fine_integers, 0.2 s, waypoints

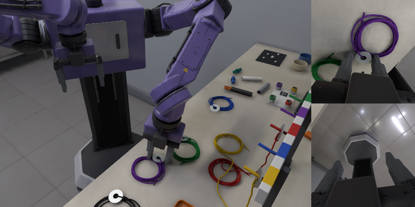R 350 -79 160, 0 0 -100, 0 -100 0, 94. L 551 88 16, -7 -10 -99, -57 -81 12, 41. Camera 968 -48 525, -77 23 -60, 29 96 0
34980,-7922,15986,31416,3,-1,9400,55132,8811,1562,28875,-9085,-492,4131

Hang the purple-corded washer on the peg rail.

34976,-7907,15995,31414,3,-3,9400,55152,8811,1549,28826,-9061,-563,4131
